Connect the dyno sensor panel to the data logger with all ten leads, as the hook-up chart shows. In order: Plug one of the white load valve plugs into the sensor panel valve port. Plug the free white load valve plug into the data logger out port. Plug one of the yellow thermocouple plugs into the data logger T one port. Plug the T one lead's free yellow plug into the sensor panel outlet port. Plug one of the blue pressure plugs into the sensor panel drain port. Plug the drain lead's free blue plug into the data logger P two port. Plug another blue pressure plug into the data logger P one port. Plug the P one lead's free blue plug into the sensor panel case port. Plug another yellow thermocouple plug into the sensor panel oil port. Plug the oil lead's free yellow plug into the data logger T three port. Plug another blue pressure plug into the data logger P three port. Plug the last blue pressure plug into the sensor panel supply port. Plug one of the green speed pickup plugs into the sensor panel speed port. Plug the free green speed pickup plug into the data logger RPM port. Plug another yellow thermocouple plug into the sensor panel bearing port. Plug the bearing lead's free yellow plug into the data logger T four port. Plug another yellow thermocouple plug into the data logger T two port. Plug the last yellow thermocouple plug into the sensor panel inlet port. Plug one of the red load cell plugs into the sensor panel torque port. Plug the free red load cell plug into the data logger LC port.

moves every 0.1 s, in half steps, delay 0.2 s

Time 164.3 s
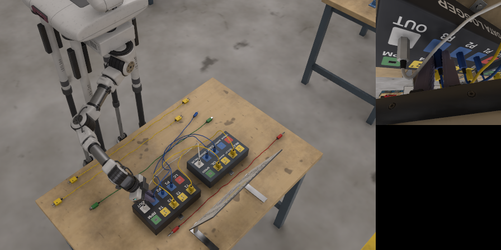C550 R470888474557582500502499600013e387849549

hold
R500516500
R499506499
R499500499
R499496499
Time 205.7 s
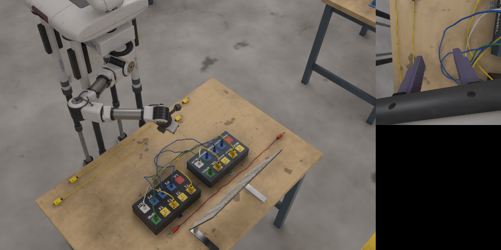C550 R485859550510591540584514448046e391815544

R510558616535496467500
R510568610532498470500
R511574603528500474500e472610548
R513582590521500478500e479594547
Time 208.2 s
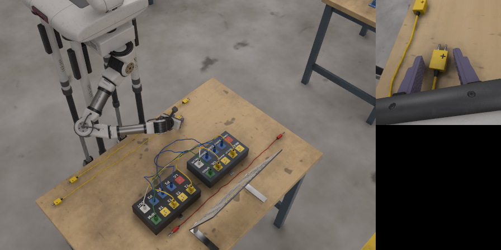C550 R496905608537557573589500455046e384867559

R501504501499500501460
R500504503499500501460
R500504503500500500460
R500504503500500500500
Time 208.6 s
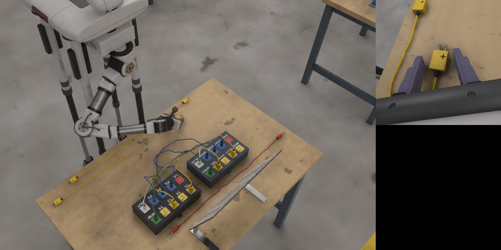C550 R496905608536557573589500455046e384867559

hold
R501504501499500499469
hold
hold
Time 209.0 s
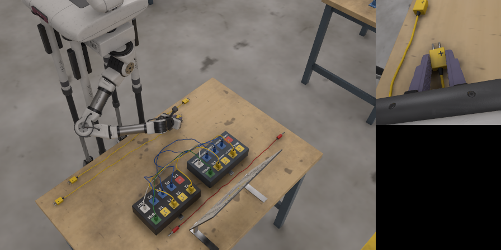C550 R496905609536557573590500455023e384867559

R501504499499502501500
Re500506506
hold
hold
hold
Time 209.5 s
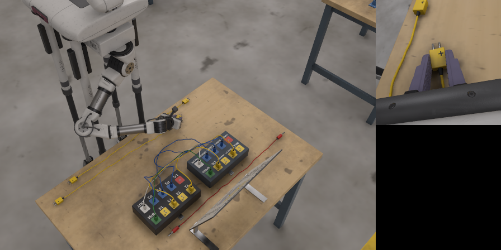C550 R496905609537557573589500455023e384868560

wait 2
R498482490
R497458480
R501432470499500501500
R508418460496498504500
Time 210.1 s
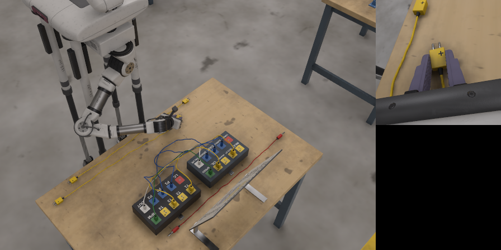C550 R496903607537558573589500455023e384868560

R520408447487500513500
R533406437479500522500
R546410430472502529500
R553420426468504533500
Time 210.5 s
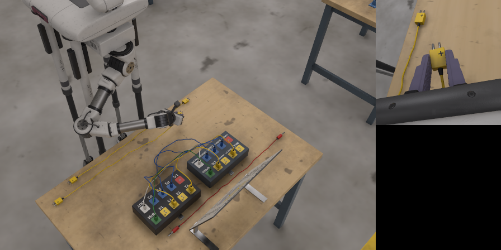C550 R498887598533564569589503455023e387858553

R560432421462506536500
R564440420457506536500
R567448417455506535500
R567456414454506536500
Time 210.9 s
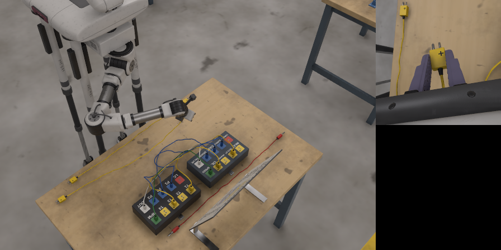C550 R507873585519582554587511451023e407833538

R567464411452508535500
R569468411450508535500
R572474408450508532500
R575478406450508532500
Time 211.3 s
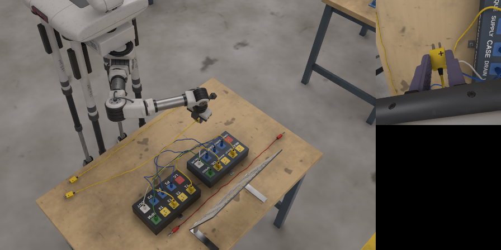C550 R520863568498597525581516443023e432808537

R576486401449508529500
R579492401449508526500
R581502400452506523500
R583514400455506520500
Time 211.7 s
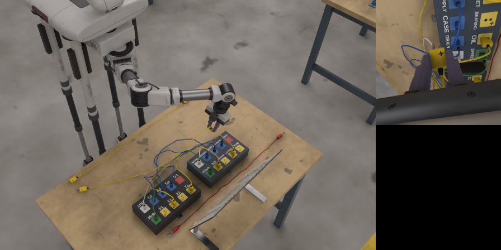C550 R537858547475596489573511433023e459796546

R578536406461504518500
R570554417470502513500
R547572440482500507500
R526582464
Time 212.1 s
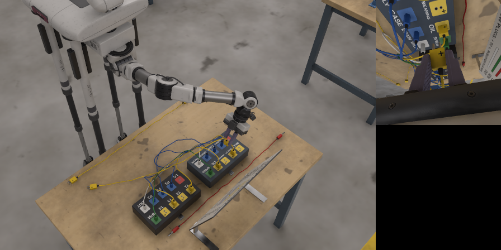C550 R554860529462585465569501428023e484801560

R508582483
R499572496
R485554513
R472538523
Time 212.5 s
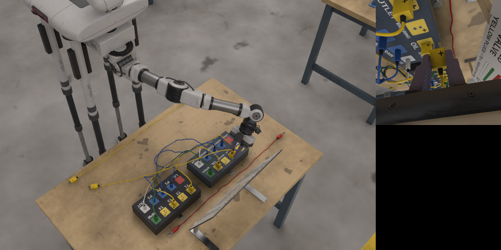C550 R559875523460583460569499428023e495814568

R468518527
R475504523
R486498514
hold
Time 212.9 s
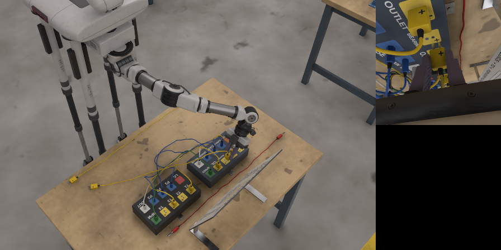C550 R554881527461583460570498428023e490814562

hold
hold
R501506501497500503500
R501512501494500506500
R501516501
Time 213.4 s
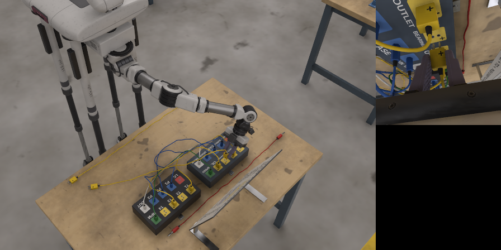C550 R553881528460583460569499428023e488813561

R501516499
R501518499
R500522500
R500526500
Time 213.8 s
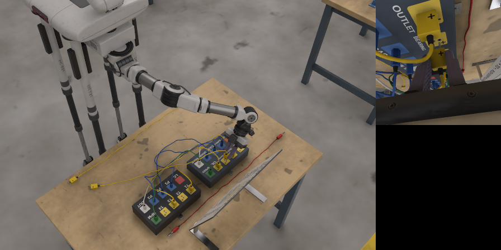C550 R553883528458581458569499428023e490815563

R500528500
R500532500
R500536500
R499532499
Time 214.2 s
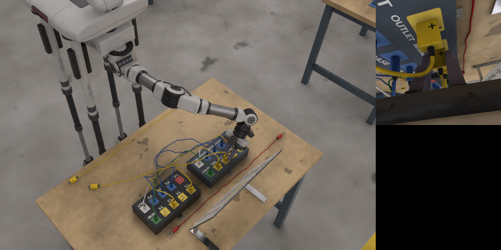C550 R553887528458580458569498428023e491817563

hold
R499518499
R500508500
R500502500
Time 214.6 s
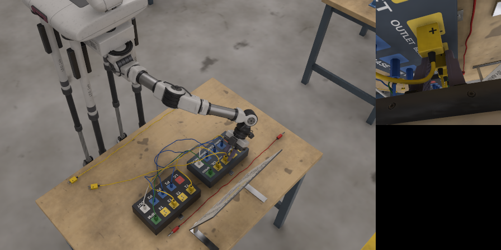C550 R553888528458580457569498428023e492818564

R500498500
hold
hold
hold
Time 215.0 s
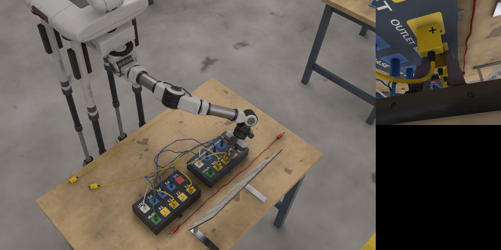C550 R553888528458580458569499428023e491818563

hold
R500498500500500500516
hold
hold
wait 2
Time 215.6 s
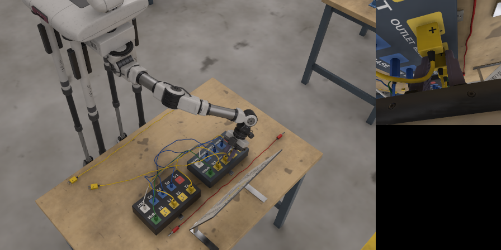C550 R553888528458581458569499428023e491817563

hold
R501498501
R504486504
R510470510
R516450515
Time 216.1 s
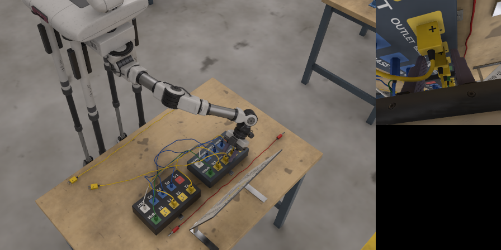C550 R554888528458581458569499428039e491817563

R522434521
R524414527
R522398529500500500497
R493390524
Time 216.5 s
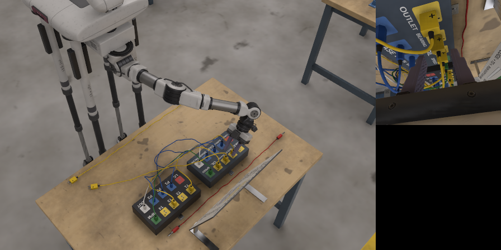C550 R556879531458581458569499428039e493813565

R458392518499502499500
R419410505493514496500
R397430500487528493500
R385452495483540489500
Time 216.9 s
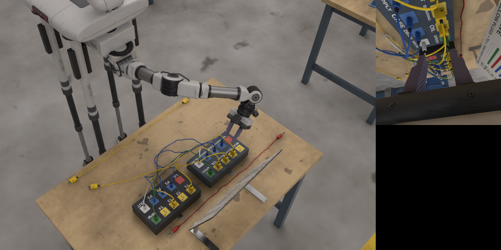C550 R554856536459581458569497427036e490801565

R384464493477546486500
R387476490474552483500
R391484492471554483500
R395490493470556482500
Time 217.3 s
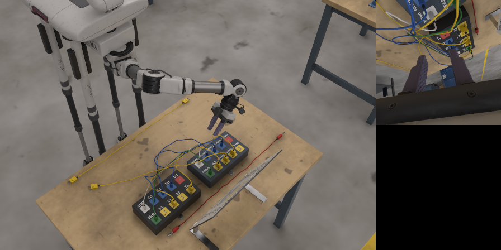C550 R532846535455579458547481414036e471788556

R398494493470556482500
R402498491467558482500
R404502490467558482500e429484487
R407504490466558484500e428498483
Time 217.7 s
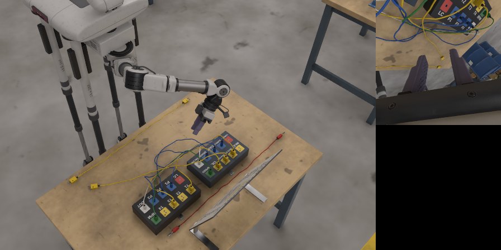C550 R514844534451577459514461409036e454780552

R408506491466556483500e429496487
R415506493466552484500
R422506494467550485500
R432508495470544488500e452492501
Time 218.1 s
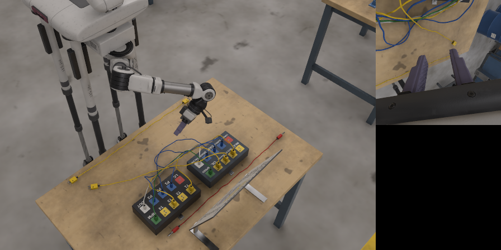C550 R493844532444574462470439426036e440777550

R443508495474536489500e458500498
R459508496482524493500e469504498
R473504496487516496500e482500499
R487502499493510499500
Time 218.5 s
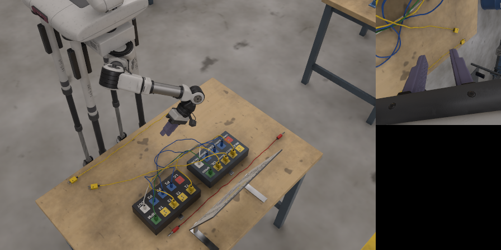C550 R480846531441572464446431451036e430775550

hold
hold
hold
B501499500
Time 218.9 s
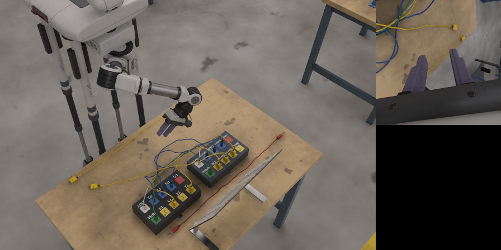C550 R477846531439571464443430458036e427775550

B509495500
B522488500
B535480499
B541477499
B537478499
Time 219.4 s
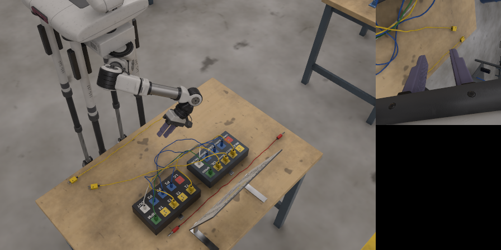C550 R478846528439571464443430458036e429775546

B525485500
hold
hold
hold
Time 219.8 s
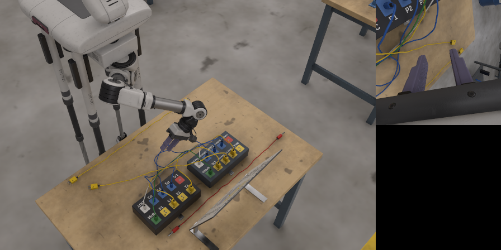C550 R482847510439571465443430458036e432775530

hold
R500502497
hold
hold
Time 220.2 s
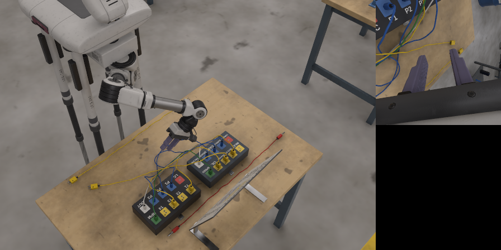C550 R482846511439571464443430458036e432775530

hold
hold
R480506497
R456512496e459504499
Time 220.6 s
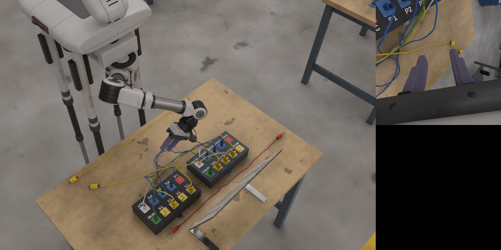C550 R482846511439571464443430458036e432775530

R429520493494508497500e432524490
R416528491486518495500e422528491
R406536490476530490500e425518500
R404542490467542488500
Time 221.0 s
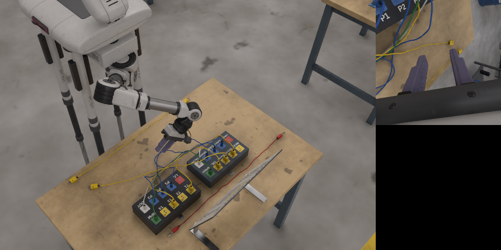C550 R475848510439571464442429459036e425776529

R408544492460548486500
R415546493456550485500
R422544494456550485500
R425542494454552484500
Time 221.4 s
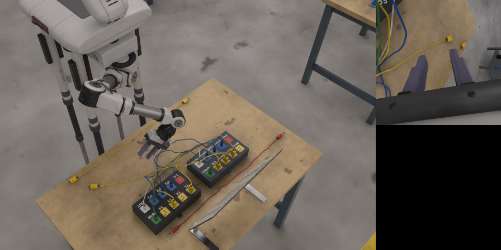C550 R456856508436568466430429491036e411779530

R426542493453552485500
R428544491452550487500
R429544493452548487500
R426546493450548485500
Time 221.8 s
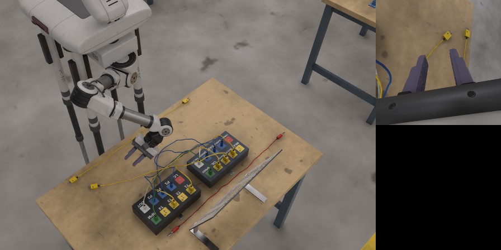C550 R442864507432565468427440532036e403781531

R425550491449548487500
R425554491450546488500e458546501
R426560490455542489500e458550501
R428566488459536491500
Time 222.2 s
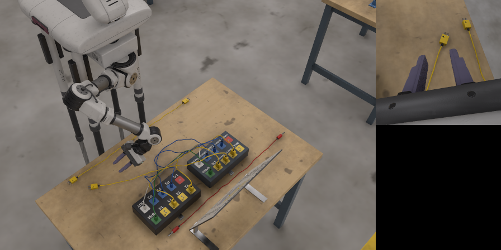C550 R427873505427562470440465572036e395786532

R436566488469526492500
R449562489480516495500
R466548492
R479536493497502500500
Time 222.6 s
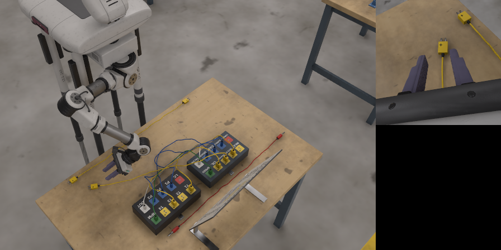C550 R412886503423558472462494592036e387796532

R490518496
hold
R500500500
hold
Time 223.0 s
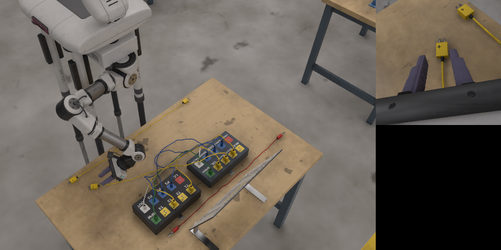C550 R406895502423557472466500594036e385801532

hold
R490510499500504500500
R482520496500510500500
R472532495500516500500
R467536493500516500500
R469534495500512500500
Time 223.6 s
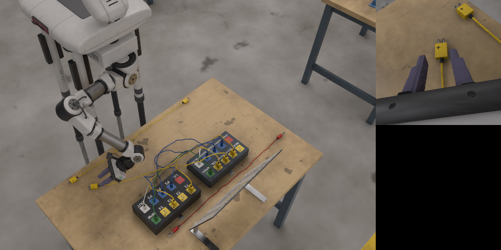C550 R404897501422557475469500595036e384802532

R474526495500506500500
R484518496
R489512497
R491508497
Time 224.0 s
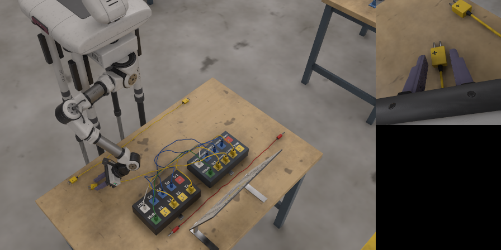C550 R399903500420557481477500597036e383807532

R493506499
R493506499
R494506497500500500464
hold
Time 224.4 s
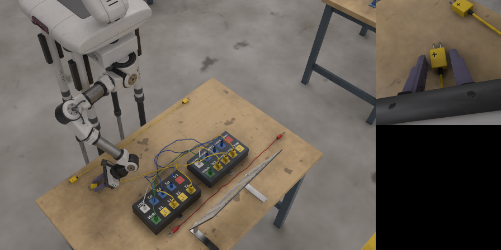C550 R397905500420557481477500597036e382808532

hold
hold
hold
hold
hold
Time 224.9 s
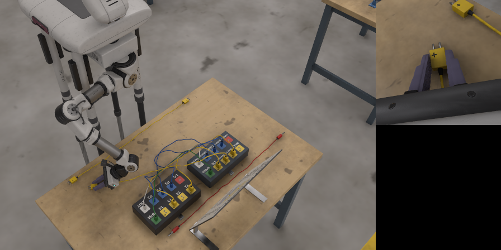C550 R397905500420557482477500597023e382808532

hold
R507486501
R518462501
R533434498501500499500
R544420492507500496500
R556410482514498486500
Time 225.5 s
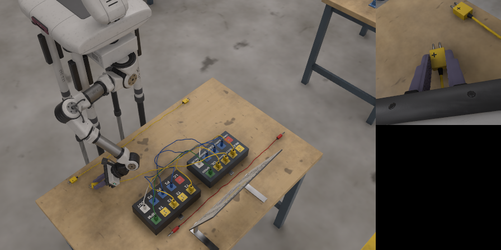C550 R399900500420557481477500597023e382806532

R566408475524498476500
R574412469529496467500
R581420465533494460500
R584432459533492457500
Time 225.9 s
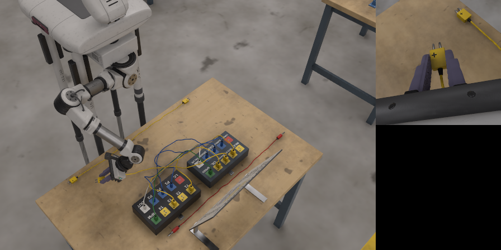C550 R410882496428568488476491597023e384795535

R586440458533492454500
R588448455533490451500
R591454452532490450500
R593460450529488447500e522546469
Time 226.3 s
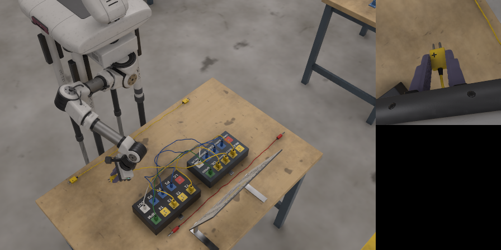C550 R425870489448585501468479592023e384791536

R594466449527488446500
R595470448525488446500
R598474445522488446500
R602482443519488446500
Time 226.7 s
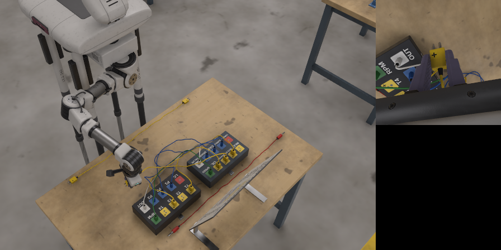C550 R446861478485597521450475583023e389799530

R604488439516488446500
R606498436513490449500
R606510433511492452500
R599530438508494460500
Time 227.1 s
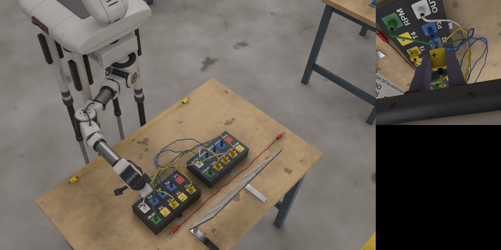C550 R466857466518592534436485575023e402809522

R587548445505496469500
R559568462501498482500
R535578478
R513576490
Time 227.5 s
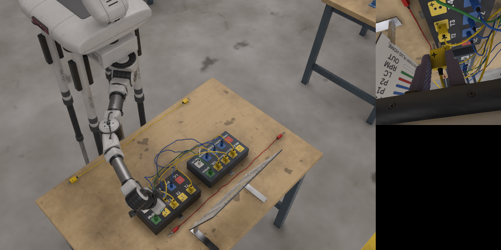C550 R485864455540582541430498572023e427819516

R501568499
R486552512
R474536524
R469516529
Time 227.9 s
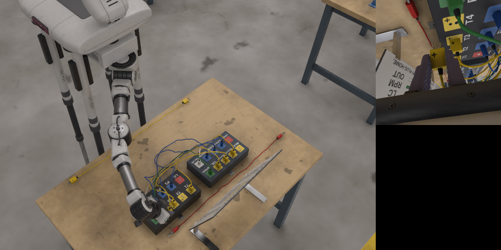C550 R488878454541582540430500572023e436826516

R474504527
R485498516
hold
hold
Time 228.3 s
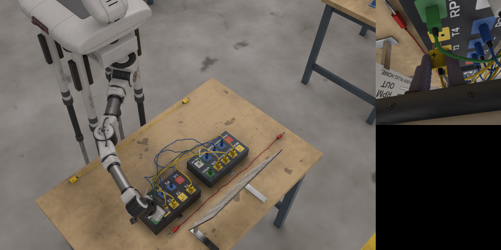C550 R483881458541582540430500572023e420830517

R500500500
hold
R500502503
R500508506503500500500
R500516508
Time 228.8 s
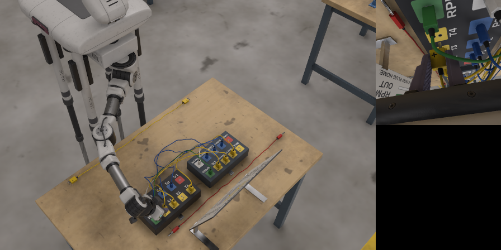C550 R482881459541582540430500572023e418830517

R500518506
R500520500
R499522499
R500526500
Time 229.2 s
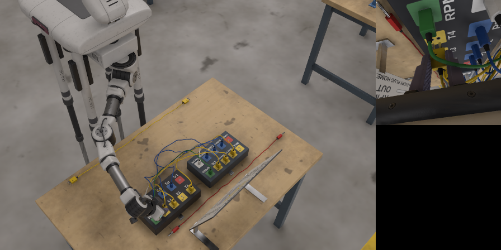C550 R482884460541582541430499572023e418831517

R500526500
R500530500
R500532500
R500534500
